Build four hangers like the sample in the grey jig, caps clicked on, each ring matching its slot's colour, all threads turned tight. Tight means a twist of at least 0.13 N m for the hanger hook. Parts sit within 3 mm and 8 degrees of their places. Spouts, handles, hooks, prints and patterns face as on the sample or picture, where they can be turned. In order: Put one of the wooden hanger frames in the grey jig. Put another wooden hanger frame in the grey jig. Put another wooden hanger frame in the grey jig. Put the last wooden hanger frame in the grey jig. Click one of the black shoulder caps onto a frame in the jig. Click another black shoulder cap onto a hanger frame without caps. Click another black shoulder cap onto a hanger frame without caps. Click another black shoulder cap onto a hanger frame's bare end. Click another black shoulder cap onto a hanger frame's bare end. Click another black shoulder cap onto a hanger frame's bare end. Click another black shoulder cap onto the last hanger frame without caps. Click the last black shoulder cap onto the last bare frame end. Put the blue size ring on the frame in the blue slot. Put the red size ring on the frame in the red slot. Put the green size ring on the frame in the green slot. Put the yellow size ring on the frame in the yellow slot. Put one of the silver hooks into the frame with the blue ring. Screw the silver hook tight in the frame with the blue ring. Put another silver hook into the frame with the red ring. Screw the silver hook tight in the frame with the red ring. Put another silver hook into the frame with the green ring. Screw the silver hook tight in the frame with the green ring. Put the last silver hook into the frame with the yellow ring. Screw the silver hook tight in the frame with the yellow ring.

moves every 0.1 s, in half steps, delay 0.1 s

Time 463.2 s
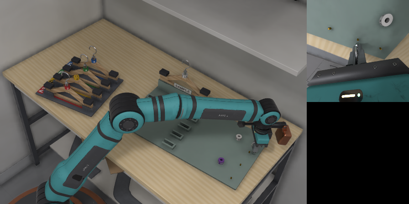C543 R611833526500600500502500600003

hold
R497484500
R497470500
R497460500500496500500
R496454498500490500500
R494444500500478500500
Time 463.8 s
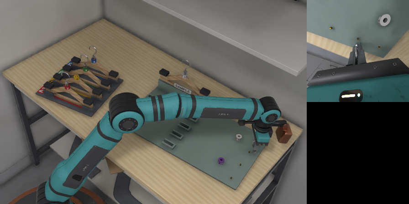C543 R611830526500600500501500600003

R491432502500468500500
R486424505500458500500
R480422508500454500500
R473426511500452500500
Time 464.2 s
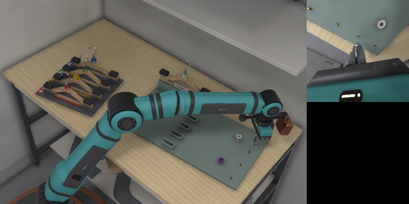C543 R610820527500600500485500599003

R467432514500450500500
R461438517500450500500
R454444520500450500500
R448452523500450500500
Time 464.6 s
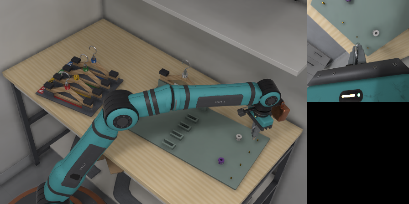C543 R606809529500600500458500591003

R442458526500450500500
R435464527501450499500
R431470531501450499500
R423476535500450500500
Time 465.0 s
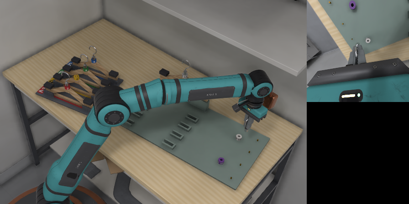C543 R597803533500600500434500575003

R419482536500450500500
R415488537500450500500
R412492540501450501500
R409494542501450501500
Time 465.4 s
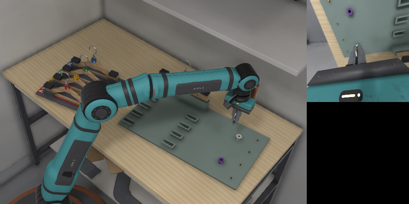C543 R585800539500600500415501553003

R407496541500450500500
R406496542500450500500
R406496542500450500500
R406496542501450501500
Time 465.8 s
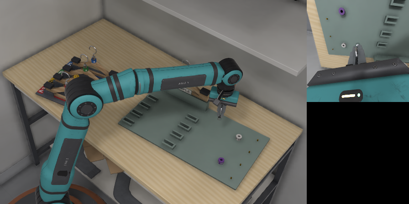C543 R570800546500600500404500527003

R407496541501450501500
R407496541500450500500
R407498541500450500500
R406496542500450500500
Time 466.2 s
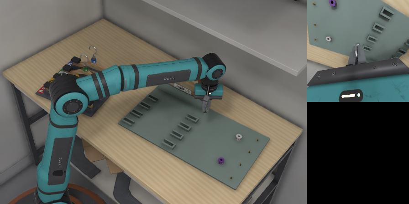C543 R555800553500600500400500498003

R406496542501450501500
R406496542501450501500
R406496542500450500500
R406498542500450500500
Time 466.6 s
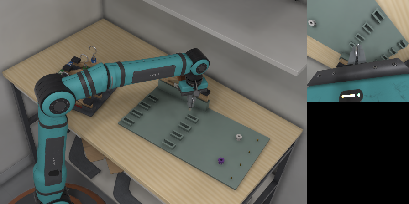C543 R540800561500600500405500470003

R406498542500450500500
R407498541501452501500
R407496541501450501500
R407496541501450501500
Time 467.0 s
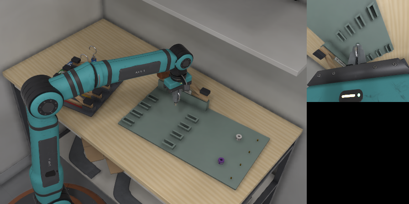C543 R525800568501600500417500444003

R407496541500450500500
R406498542500450500500
R407496544500450500500
R406498542501450501500
